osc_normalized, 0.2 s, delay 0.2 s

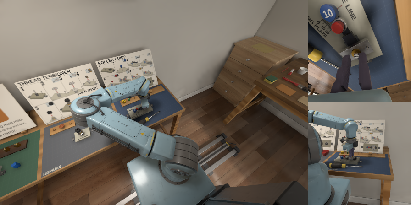R 492 -33 56, 4 -1 -100, 96 -27 4, 17. Camera 7 148 712, 55 -30 -78, -48 -88 0

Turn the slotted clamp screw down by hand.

[0.000, 0.000, 0.000, -0.001, -0.002, 0.005, 1.00]
